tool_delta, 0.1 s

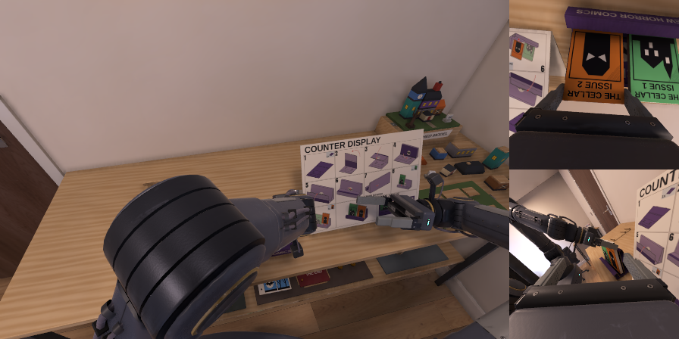R 294 489 356, -100 0 5, 4 48 88, 110. L 57 561 403, -12 79 60, -98 0 -19, 105. Base. Camera 1481, 0 70 72, 100 0 0

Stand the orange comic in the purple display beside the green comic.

R500500500500500500500 L504500505500500500490 B500500500
